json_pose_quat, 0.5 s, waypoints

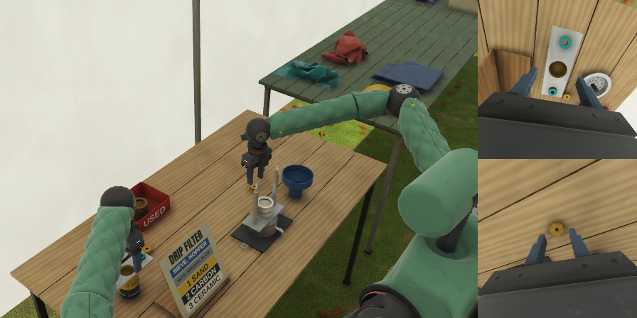R 795 -210 55, -1 0 -100, -1 -100 0, 45. L 718 399 139, 0 0 -100, 99 16 0, 76. Base. Camera -120 862 1169, 55 -59 -59, -71 -70 4
{"right": {"position": [0.795, -0.210, 0.055], "rotation": [0.000, -1.000, 0.007, 0.003], "gripper": 0.045}, "left": {"position": [0.718, 0.399, 0.139], "rotation": [0.002, -0.649, -0.761, -0.001], "gripper": 0.076}, "base": [0.000, 0.000, 0.000]}

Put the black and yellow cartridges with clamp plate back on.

{"right": {"position": [0.795, -0.209, 0.030]}, "left": {"position": [0.719, 0.399, 0.118]}}
